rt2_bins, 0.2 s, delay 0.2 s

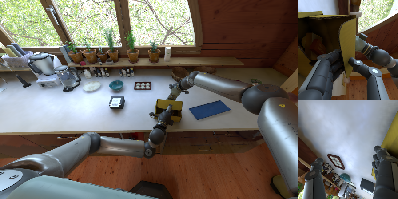R 789 -54 103, 44 37 -82, -88 1 -47, 126, tips 0 -76 145, 23 73 147, 0 73 147, -23 72 147. L 596 -54 152, 96 -28 -6, 2 -14 99, 0, tips 0 8 140, 23 -6 143, 0 -4 145, -23 -4 146. Base. Head 9 45. Camera 135 12 666, 70 11 -71, 16 -99 0

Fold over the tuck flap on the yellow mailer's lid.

0 128 128 128 128 128 128 0 128 128 128 128 129 128 128 129 128 128 129 127 129 129 127 128 128 128 255 128 128 128 128 128 128 128 129 127 128 129 127 128 128 128 128 128
